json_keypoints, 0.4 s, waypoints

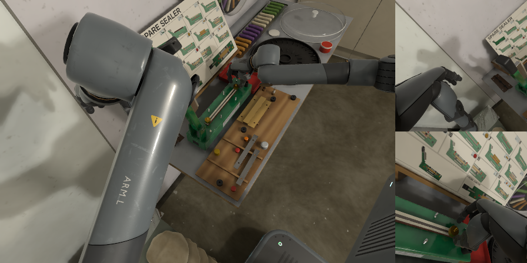R 669 -355 938, 6 1 -100, 99 -16 5, 15, tips 15 24 124, 25 68 125, 6 44 75, -13 40 67. L 585 165 1311, 0 0 -100, -100 0 0, 96, tips 17 13 122, 29 -106 123, 6 -107 125, -18 -107 121. Base. Camera 268 260 1660, 41 -37 -83, -74 -67 -7
{"right": {"points": [662.7, -356.7, 1058.2, 652.0, -352.4, 937.5, 686.9, -358.1, 939.3], "thumb": [15.1, 24.0, 123.7], "index": [25.5, 68.3, 124.8], "middle": [5.6, 43.6, 74.9], "ring": [-13.1, 40.3, 66.5]}, "left": {"points": [584.4, 164.5, 1431.3, 526.5, 164.5, 1311.2, 642.5, 164.6, 1311.4], "thumb": [16.9, 12.7, 122.0], "index": [29.1, -106.0, 123.5], "middle": [5.6, -106.9, 124.6], "ring": [-18.0, -107.0, 121.0]}, "base": [0.0, 0.0, 0.000]}

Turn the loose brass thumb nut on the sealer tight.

{"right": {"points": [641.8, -348.3, 1059.0, 631.4, -343.9, 938.3, 665.3, -349.5, 940.0], "thumb": [16.0, 24.1, 123.7], "index": [25.1, 68.3, 124.8], "middle": [5.6, 43.7, 75.0], "ring": [-13.3, 40.3, 66.3]}, "left": {"points": [584.0, 166.0, 1431.3, 526.0, 165.9, 1311.4, 642.0, 166.0, 1311.3]}, "base": [-0.1, 0.0, 0.000]}
